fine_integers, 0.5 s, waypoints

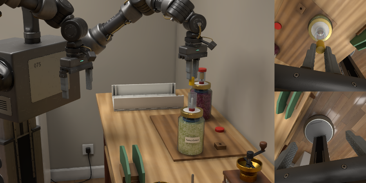R 371 -111 346, 0 0 -100, 0 -100 0, 110. L 598 307 336, -1 0 -100, -36 -93 0, 20. Base. Camera 1270 -1118 764, -52 80 -30, 84 55 0
37067,-11137,34649,-31405,6,-1,11000,59832,30738,33582,30868,-5826,-110,2018,0,0,0

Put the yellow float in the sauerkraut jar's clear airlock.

37084,-10966,34663,-31413,5,3,11000,60341,30655,31186,30824,-6058,31,1691,29,0,0
